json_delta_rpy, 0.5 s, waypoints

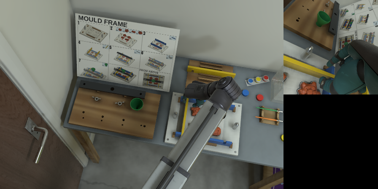R 705 -192 75, 0 -4 -100, 27 96 -4, 4, tips 21 34 122, 21 76 124, 5 29 74, -8 27 70, -17 29 63. Base. Camera 165 -93 1318, 40 8 -92, 18 -98 -1

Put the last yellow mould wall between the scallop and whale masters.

{"arm": {"position": {"x": 119.1, "y": -50.3, "z": 0.9}, "rotation": {"roll": 1.9, "pitch": -0.4, "yaw": -48.6}, "grip": 0.02, "thumb": {"thumb_x": -0.1, "thumb_y": 0.1, "thumb_z": 0.0}, "index": {"index_x": 0.1, "index_y": -3.2, "index_z": 0.0}, "ring": {"ring_x": -0.2, "ring_y": -0.2, "ring_z": -1.9}, "little": {"little_x": 0.7, "little_y": 0.3, "little_z": 1.0}}, "base": {"forward": -0.1, "left": 0.0, "turn_left": 0.0}}
